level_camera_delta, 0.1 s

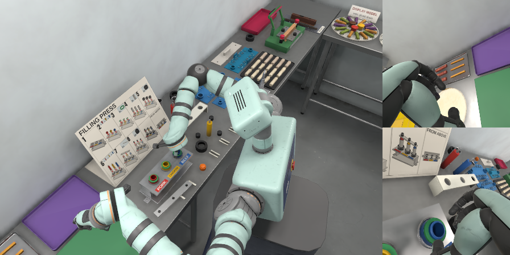R -63 1060 819, -3 100 -5, 14 5 99, 29, tips 12 11 91, 13 68 91, 5 37 62. L -276 847 376, 0 100 0, 99 0 -10, 21, tips 14 -16 90, 14 -62 92, 5 -37 63. Base. Camera 1181, 0 75 67, 100 0 0

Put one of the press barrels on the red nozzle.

R500486499500500500501t501499500i500501500m500500501 L500500500500500500499t500500501m500500500 B500500500
